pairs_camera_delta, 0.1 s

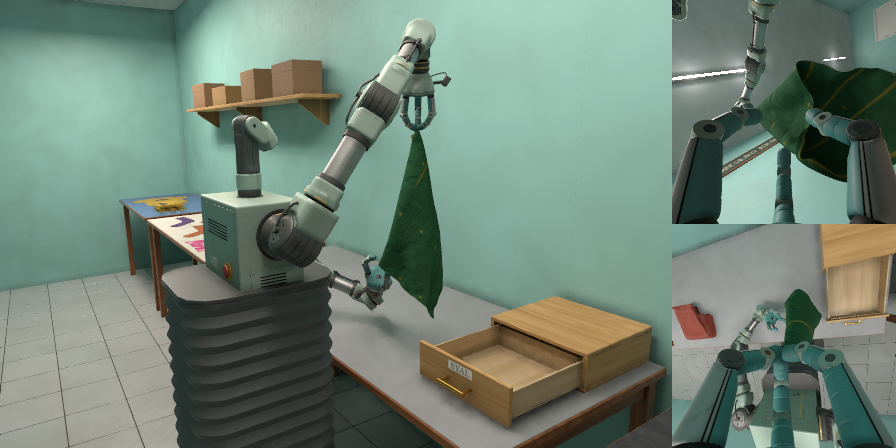R 231 -274 1397, 7 90 43, -14 43 -89, 0, tips 0 -9 143, 6 1 141, -10 1 142. L 153 122 1559, 13 -57 -81, 16 82 -55, 57, tips 0 37 147, 32 -18 147, -32 -18 147. Base. Camera 691, -3 -98 -20

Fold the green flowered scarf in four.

R: position x=+0 y=+0 z=+0 rotation rx=+0.0 ry=+0.1 rz=+0.0 grip=+27 thumb thumb_x=+0 thumb_y=+23 thumb_z=-16 index index_x=-28 index_y=-14 index_z=-26 middle middle_x=+32 middle_y=-14 middle_z=-27 | L: position x=+1 y=+0 z=-6 rotation rx=+0.0 ry=+0.5 rz=+0.1 thumb thumb_x=+0 thumb_y=+1 thumb_z=+0 index index_x=+0 index_y=+0 index_z=+0 middle middle_x=+0 middle_y=+0 middle_z=+0
